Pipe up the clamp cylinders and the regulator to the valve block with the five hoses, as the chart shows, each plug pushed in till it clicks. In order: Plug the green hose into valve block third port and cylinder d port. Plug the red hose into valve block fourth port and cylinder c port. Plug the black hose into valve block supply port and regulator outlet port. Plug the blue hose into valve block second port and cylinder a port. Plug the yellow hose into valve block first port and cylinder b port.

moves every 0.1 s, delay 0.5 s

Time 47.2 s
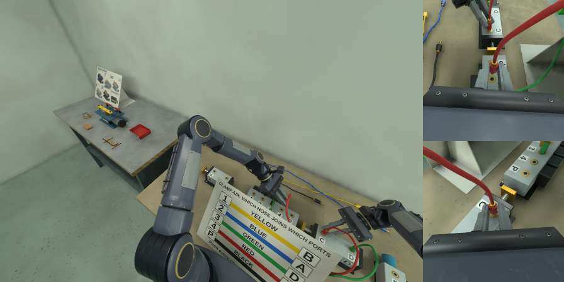C543 R615681308420559492491501600016e626604256 L580668333557558442428500430015e487587352

L499502499500519500500
L499503499500518500500
L500504498500518500500
L501506498500518500500
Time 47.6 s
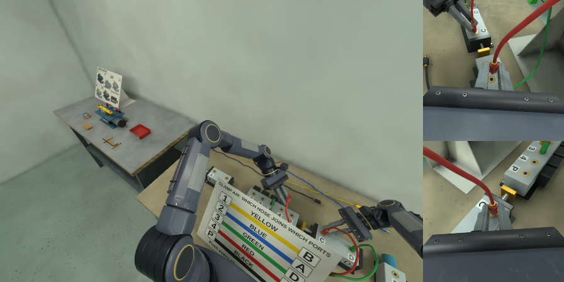C543 R615681308420559492491501600016e626604256 L580668332539558428412500452015e496592351

L501507497500516500500
L500506497500512500500
L500504498501508500500
hold
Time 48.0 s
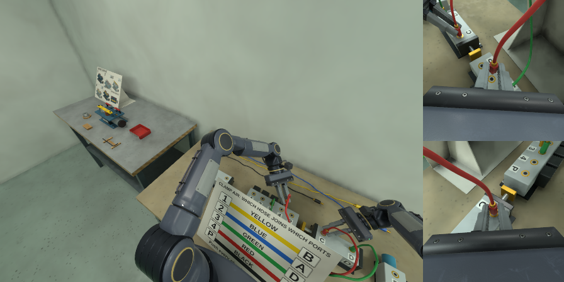C543 R615681308420559492491501600016e626604256 L580669332517558420402500479015e508600349

L499500499500501500500
L498499500
hold
hold
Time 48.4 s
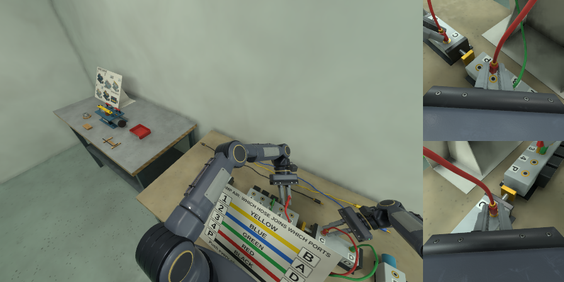C543 R615681308420559492491501600016e626604256 L581672332499558419400500501015e517608344

hold
L498504500
L497508501
L497509501
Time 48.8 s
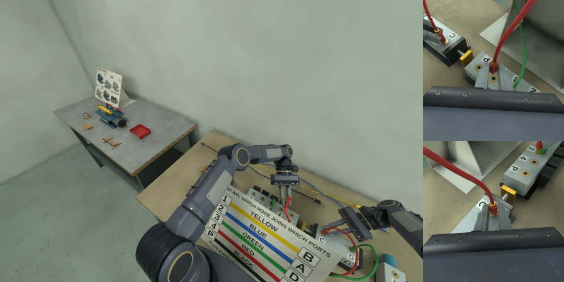C543 R615681308420559492491501600016e626604256 L581672332498558419400500502015e518608344

L497507501500500499500
L497507501
L498508500
L499510499
L499511499
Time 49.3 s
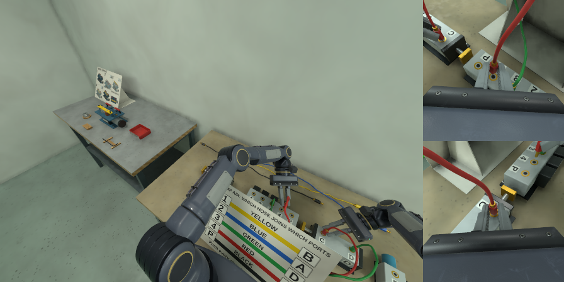C543 R615681308420559492491501600016e626604256 L580675332498558418400500502015e518610344

L499507500
hold
hold
R499504500 L500505499
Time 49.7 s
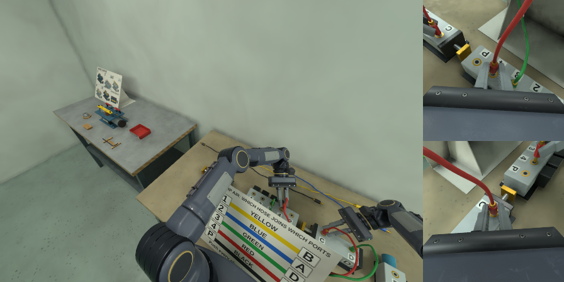C543 R615681308420559492491501600016e626604256 L580679332498558418400500502015e518613344

R499508500 L500509499
R499512500 L500512500
R499513500 L500513499
R499511500 L500510499
